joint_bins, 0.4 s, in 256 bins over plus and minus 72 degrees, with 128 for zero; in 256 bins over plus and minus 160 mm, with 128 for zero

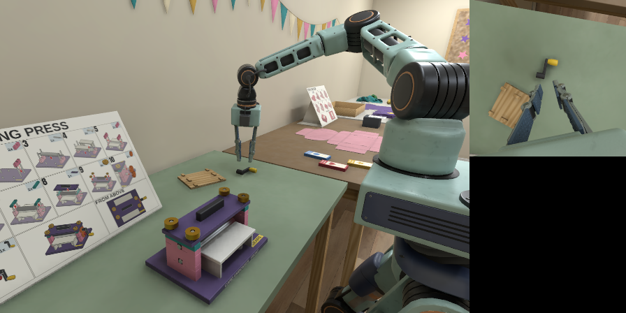R joints 60 66 69 102 104 -67 -80, 530 -155 887, 6 -11 -99, -90 -43 -1, 29. Torso joints 385. Base. Camera 43 638 1203, 53 -79 -33, -83 -56 3

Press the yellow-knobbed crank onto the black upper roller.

129 132 126 114 138 126 139 53 128 128 128 128
